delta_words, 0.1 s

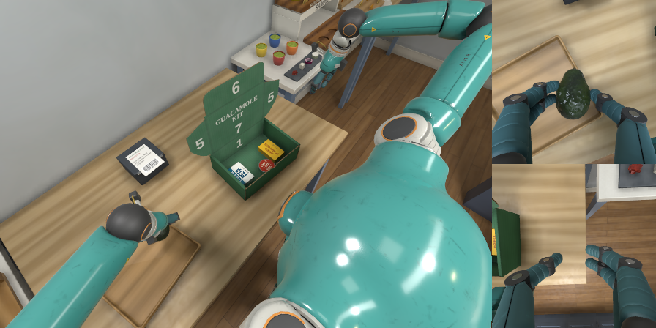R 253 573 719, -14 98 12, 64 0 77, 34, tips 0 -26 145, 12 25 146, -12 25 147. L -244 635 223, -14 94 31, 90 -1 43, 46, tips 0 32 146, 12 -29 147, -12 -34 147. Base. Camera 1564, -1 83 56, 100 1 0

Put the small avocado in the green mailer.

R away 1 open 1t500500500i500500500m500501500 L right 46 up 13 away 43 tipnear 2 ccw 2 tipright 1 close 15t500492498i500506499m500507499 B500500500
